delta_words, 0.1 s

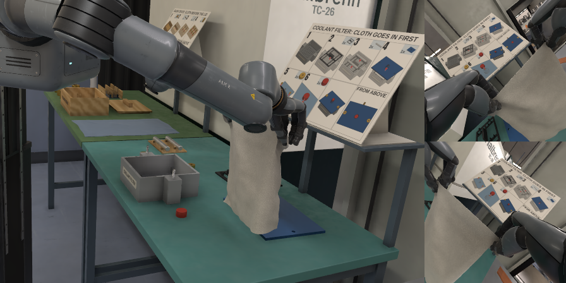R 197 264 1008, 24 93 28, 60 -37 71, 0, tips 14 42 123, 24 50 125, 6 52 126, -13 47 121. L 80 263 1177, 37 92 10, -89 38 -24, 0, tips 16 -40 124, 24 -50 125, 6 -46 124, -13 -48 121. Base. Camera 1366, 3 28 96, 99 -10 0

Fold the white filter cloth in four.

R right 3 near 4 cw 4 open 1t508534482i498478489m500487493r500500500 L left 2 away 4 tipaway 0t506465482i498521489m500509495r499500500 B500500500
